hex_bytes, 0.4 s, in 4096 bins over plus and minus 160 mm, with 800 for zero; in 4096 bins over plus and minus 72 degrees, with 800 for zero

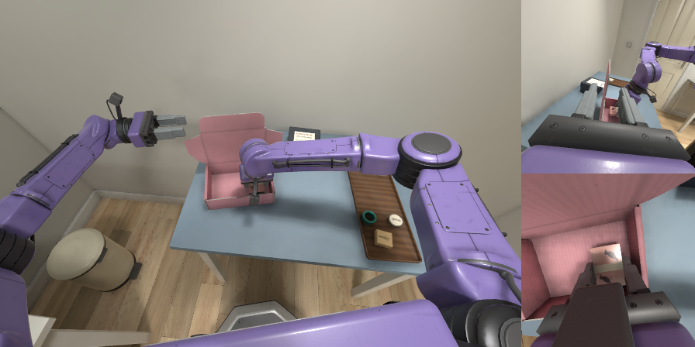R -17 591 407, -4 95 31, 99 0 13, 51. L -222 396 463, 99 1 14, 14 1 -99, 39. Base. Head -8 53. Camera 634, 0 80 60, 100 0 0

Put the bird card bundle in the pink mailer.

7DA80387A8008008004B880080080080080080095A800800800800800
